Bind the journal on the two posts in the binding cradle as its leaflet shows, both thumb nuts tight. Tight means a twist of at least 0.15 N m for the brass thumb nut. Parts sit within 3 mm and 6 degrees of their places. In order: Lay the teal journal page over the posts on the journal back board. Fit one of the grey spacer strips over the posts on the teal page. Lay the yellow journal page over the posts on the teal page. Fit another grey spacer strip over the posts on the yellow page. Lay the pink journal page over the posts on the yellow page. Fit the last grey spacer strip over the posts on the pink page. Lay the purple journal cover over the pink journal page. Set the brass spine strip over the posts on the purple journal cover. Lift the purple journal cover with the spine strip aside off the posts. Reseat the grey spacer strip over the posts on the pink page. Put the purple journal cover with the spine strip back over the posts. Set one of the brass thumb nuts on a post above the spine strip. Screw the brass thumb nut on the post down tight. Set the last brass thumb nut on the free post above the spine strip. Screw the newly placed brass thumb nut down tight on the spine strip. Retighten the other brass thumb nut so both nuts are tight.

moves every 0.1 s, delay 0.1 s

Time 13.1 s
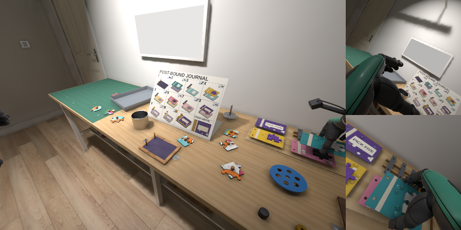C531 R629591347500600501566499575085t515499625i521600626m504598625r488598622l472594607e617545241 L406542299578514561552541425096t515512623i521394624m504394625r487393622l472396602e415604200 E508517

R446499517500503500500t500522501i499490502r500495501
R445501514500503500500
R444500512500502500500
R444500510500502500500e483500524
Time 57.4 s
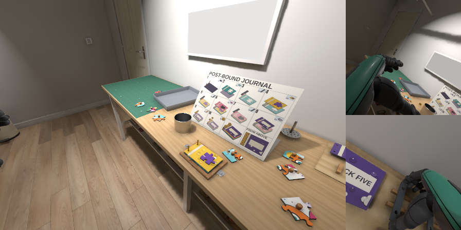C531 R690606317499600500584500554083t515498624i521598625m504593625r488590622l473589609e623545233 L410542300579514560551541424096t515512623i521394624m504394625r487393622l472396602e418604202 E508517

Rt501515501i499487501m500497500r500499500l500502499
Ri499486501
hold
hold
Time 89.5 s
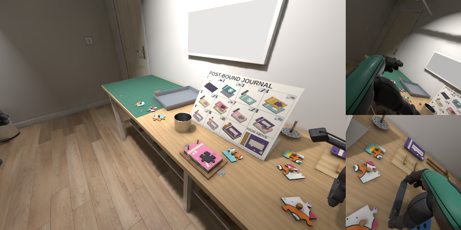C531 R601591301500600500583500556089t516499625i521599625m504608625r488606621l472602604e627540211 L410542300579514560551541424096t515512623i521394624m504394625r487393622l472396602e418604202 E508517

R446500521
R448499525
R450499528
R452500531500499501500
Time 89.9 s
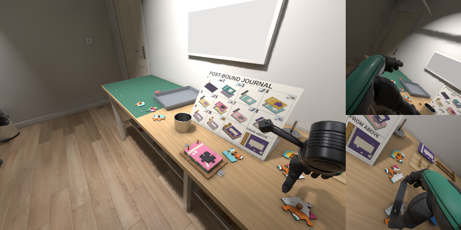C531 R579591310500600499583501556089t516499625i521599625m504608625r488606621l472602604e623536235 L410542300579514560551541424096t515512623i521394624m504394625r487393622l472396602e418604202 E508517

R453500534e469494552
R454500535e464493549
R455499536
R455500535
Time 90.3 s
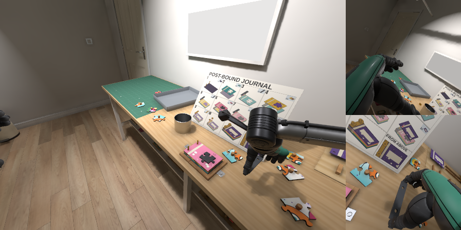C531 R559591324499600499582502557089t516499625i521599625m504608625r488606621l472602604e610534258 L410543301579514560551541424096t515512623i521394624m504394625r487393622l472396602e418605202 E508517

R455499536500499500500
R455499536
R455499536501499501500e452500529
R455500536e451501524
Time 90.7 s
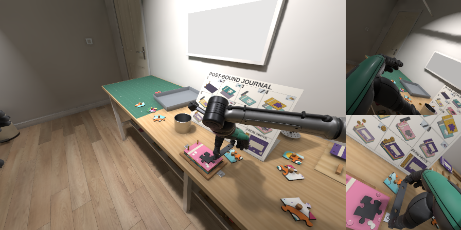C531 R540591339499600497582502557089t516499625i521599625m504608625r488606621l472602604e591535274 L410543301579514560551541424096t515512623i521394624m504394625r487393622l472396602e418605202 E508517

R456499536e447502521
R458500534e446503516
R467505526
R478509518
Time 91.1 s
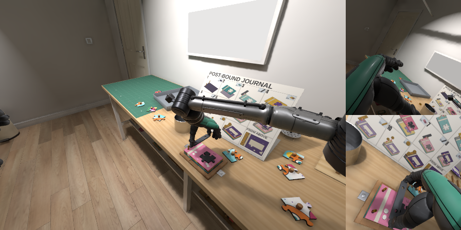C531 R521591353498600498582503557089t516499625i521599625m504608625r488606621l472602604e569536282 L409542300579514560551541424096t515512623i521394624m504394625r487393622l472396602e418604202 E508517

R490512509
R498511504
R501507501
R501502500
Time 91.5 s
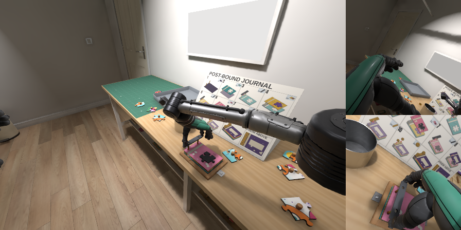C531 R517596356498600498582503557089t516499625i521599625m504608625r488606621l472602604e560539284 L410542300579514560551541424096t515512623i521394624m504394625r487393622l472396602e418604202 E508517

hold
hold
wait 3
R501500500
hold
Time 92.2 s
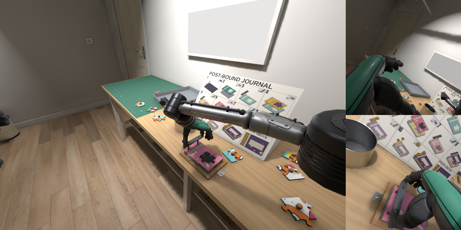C531 R517596356498600499582503557089t516499625i521599625m504608625r488606621l472602604e560539284 L410542300579514560551541424096t515512623i521394624m504394625r487393622l472396602e418604202 E508517

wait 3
R499501499500499500500
R498501499
R499501499
R500501500
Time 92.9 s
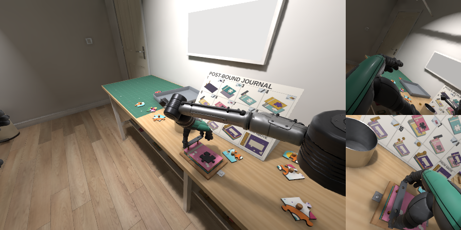C531 R517597356498600498581503558089t516499625i521599625m504608625r488606621l472602604e560539284 L410542300579514560551541424096t515512623i521394624m504394625r487393622l472396602e418604202 E508517

R500503500
R500505500
R500506499
R500506499
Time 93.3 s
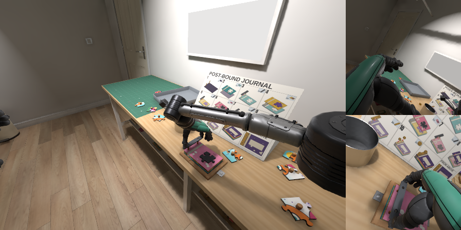C531 R517598356498600498581503558089t516499625i521599625m504608625r488606621l472602604e560540284 L410542300579514560551541424096t515512623i521394624m504394625r487393622l472396602e418604202 E508517

R500506500
R500506500
R500505500
R500505500
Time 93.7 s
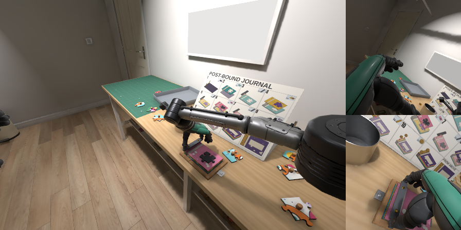C531 R517601356498600498581503558090t516499625i521599625m504608625r488606621l472602604e560542284 L410542300579514560551541424096t515512623i521394624m504394625r487393622l472396602e418604202 E508517

R500505500
R500504500
hold
hold
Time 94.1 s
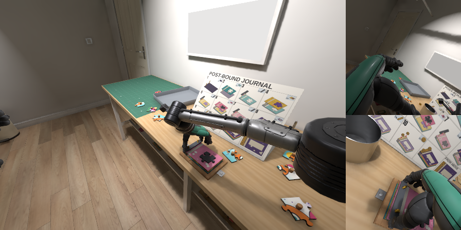C531 R517603356498600498581503558090t516499625i521599625m504608625r488606621l472602604e560543284 L410542300579514560551541424096t515512623i521394624m504394625r487393622l472396602e418604202 E508517

R500500499
Rt501508501i500492502m500501501r500502500l500502499
Rt500502500i500498500m500501500r500501500l500501500
Rt500499500i500501500m500499500
Rt500498500i500501500r500501500
Ri500501500r500501500l500501500
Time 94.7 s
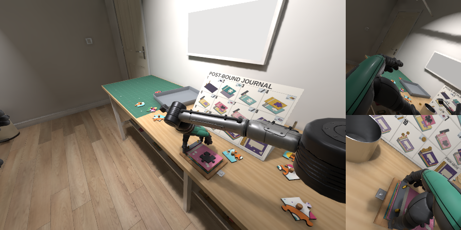C531 R517603356498600498581503558092t516498625i521601625m504608625r488607621l472603603e560543284 L410542300579514560551541424096t515512623i521394624m504394625r487393622l472396602e418604202 E508517

Rr500499500l500499500
Rr500497500
Rm500498500r500496500
R500497500m500497500r500498500
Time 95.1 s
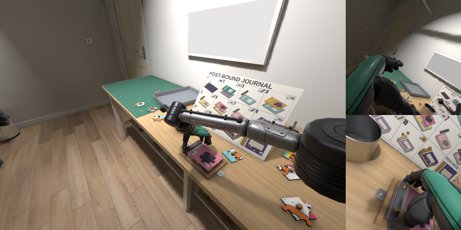C531 R517603356498600498581503558093t516497625i521602625m504608625r488605621l473599605e560543284 L410542300579514560551541424096t515512623i521394624m504394625r487393622l472396602e418604202 E508517

R500488500m500497500
R502478499
R511470494502500499500e516482498
R522470488503500498500e529480495
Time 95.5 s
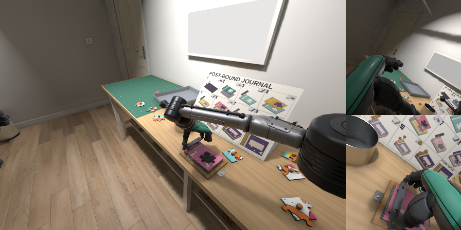C531 R517597356498600499581502558091t516497625i521602625m504605625r488604621l473598605e561541284 L410542300579514560551541424096t515512623i521394624m504394625r487393622l472396602e418604202 E508517

R536479481504500498500t500496500i500501500m500499500e544483490
R546490476505500498500t499495499r500499500
R551495474506500498500m500498500
R551496474506500497500
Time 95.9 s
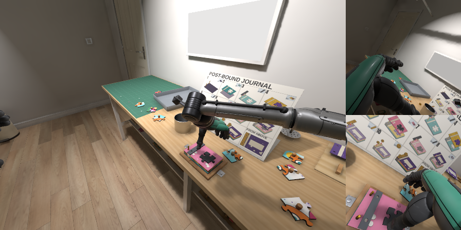C531 R533589348501600507581495558095t516493624i521603625m504604625r488604621l473598605e578534280 L410543300579514560551541424096t515512623i521394624m504394625r487393622l472396602e418605202 E508517

R551496473506500497500e549495471
R550496473505500497500t500499500e547495467
R550496473505500497500e543497464
R550496474506500497500e541500460
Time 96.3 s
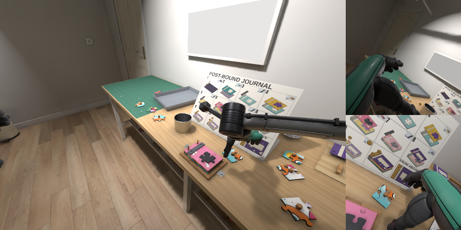C531 R555588338505599516581487558096t515491624i521603625m504603625r488603621l473598605e599532268 L410543300579514560551541424096t515512623i521394624m504394625r487393622l472396602e418605202 E508517

R550495474506500497500e538500456
R550497473506500497500e534502453
R550496475506500497500
R550497477505500497500
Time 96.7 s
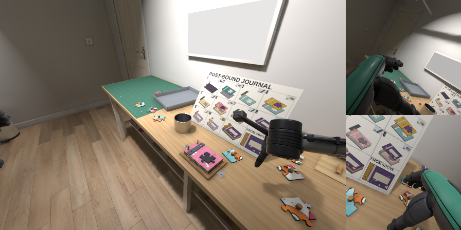C531 R576586327509596525580478556096t515491624i521603625m504603625r488603621l473598605e615533250 L410543301579514560551541424096t515512623i521394624m504394625r487393622l472396602e418605202 E508517

R552497482503500498500
R554500487502500499500
R555502494500500500500
R556503500498500501500
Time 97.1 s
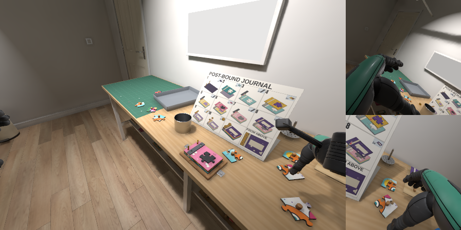C531 R598585321512595530579473555096t515491624i521603625m504603625r488603621l473598605e625537227 L410542300579514560551541424096t515512623i521394624m504394625r487393622l472396602e418605202 E508517

R555505508496500501500
R555507514495500502500
R554508518494500503500
R553508520493501503500
